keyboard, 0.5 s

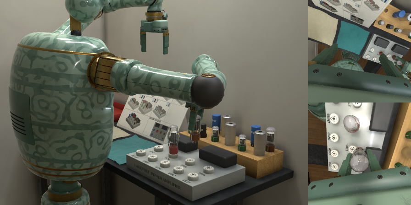R 140 436 1444, -14 98 10, 53 -1 85, 37. L 0 210 1749, 1 100 0, 72 0 -69, 110. Base. Camera 624, 0 24 97, 100 0 0

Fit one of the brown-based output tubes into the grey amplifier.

R> a8 f14 s14 e1 x8
